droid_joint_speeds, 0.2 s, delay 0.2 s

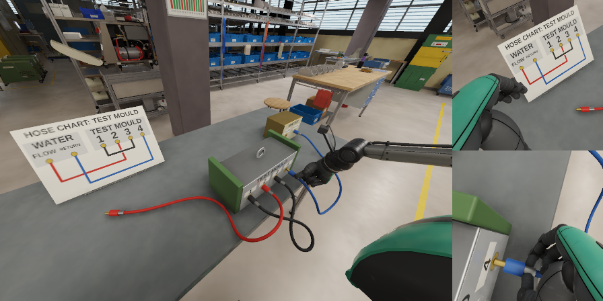R joints 37 108 -56 117 90 -41 106, 403 -430 880, 29 63 -72, 21 -77 -60, 1, tips 16 35 106, 19 56 108, 7 45 63, -10 43 56, -22 42 50. L joints 99 110 -68 125 107 -67 30, 385 362 1117, 4 -38 -92, -100 -9 0, 96, tips 15 12 123, 21 -106 124, 4 -106 126, -13 -106 122, -28 -105 102. Torso joints 249. Base. Camera 136 -31 1313, 73 -29 -62, -34 -94 4

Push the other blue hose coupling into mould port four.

[0.00, 0.03, -0.02, 0.01, 0.02, 0.02, -0.01, 1.00, 0.000, 0.000, 0.000, 0.000, 0.000, 0.000, 0.000, 0.000, 0.000, 0.000, 0.000, 0.000, 0.000, 0.000, 0.000, 0.00, 0.01, 0.00, 0.00, 0.00, 0.00, 0.00, 0.00, 0.000, 0.000, 0.000, 0.000, 0.000, 0.000, 0.000, 0.000, 0.000, 0.000, 0.000, 0.000, 0.000, 0.000, 0.000, 0.000, 0.000, 0.000, 0.00]
